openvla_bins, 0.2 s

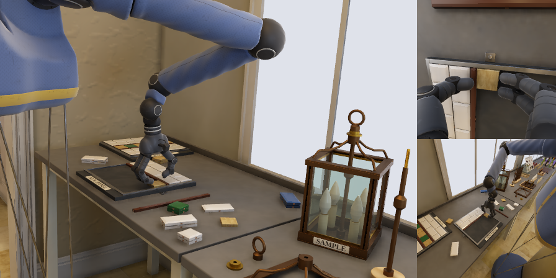R -187 147 1632, 4 95 30, -78 22 -58, 46, tips 0 -35 158, 15 34 160, -15 34 160. Base. Camera 553, 6 -97 -22

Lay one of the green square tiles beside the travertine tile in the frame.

132 123 118 126 121 129 78 128 128 128 128 128 128 128 128 128 128 128 128
